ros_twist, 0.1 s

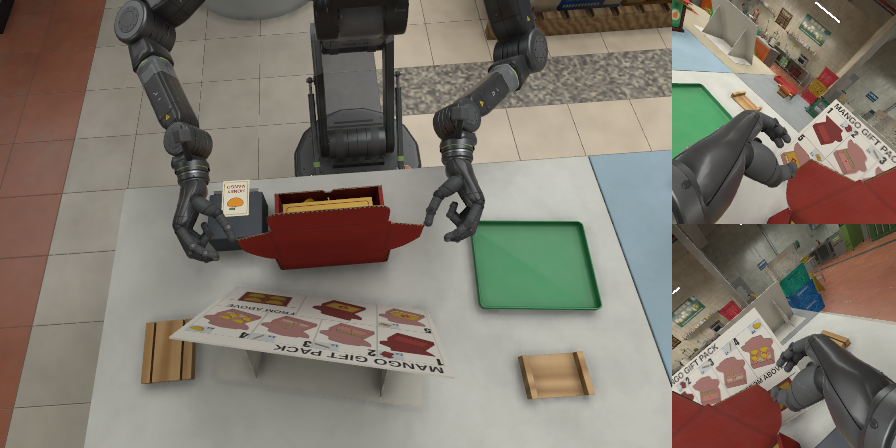R 634 -320 172, 67 69 -27, 71 -70 0, 30, tips 15 24 124, 24 69 126, 6 69 125, -10 41 66, -21 39 60. L 630 90 172, 68 -67 -28, -70 -71 0, 30, tips 15 -24 124, 23 -70 125, 7 -69 125, -10 -40 66, -22 -39 59. Base. Camera 925 -102 894, -40 0 -92, 7 100 -3

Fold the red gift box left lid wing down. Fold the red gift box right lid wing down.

right_twist: {linear: {x: -0.003, y: 0.059, z: 0.006}, angular: {x: 0.00, y: 0.00, z: 0.00}}
right_gripper: {position: 0.030}
right_thumb: {thumb_x: 0.000, thumb_y: 0.000, thumb_z: 0.000}
right_index: {index_x: 0.000, index_y: 0.000, index_z: 0.000}
right_middle: {middle_x: 0.000, middle_y: 0.000, middle_z: 0.000}
right_ring: {ring_x: 0.000, ring_y: 0.000, ring_z: 0.000}
right_little: {little_x: 0.000, little_y: 0.000, little_z: 0.000}
left_twist: {linear: {x: 0.004, y: -0.062, z: 0.000}, angular: {x: 0.04, y: -0.07, z: 0.08}}
left_gripper: {position: 0.030}
left_thumb: {thumb_x: 0.000, thumb_y: 0.000, thumb_z: 0.000}
left_index: {index_x: 0.000, index_y: 0.000, index_z: 0.000}
left_middle: {middle_x: 0.000, middle_y: 0.000, middle_z: 0.000}
left_ring: {ring_x: 0.000, ring_y: 0.000, ring_z: 0.000}
left_little: {little_x: 0.000, little_y: 0.000, little_z: 0.000}
cmd_vel: {linear: {x: 0.000, y: 0.000}, angular: {z: 0.00}}
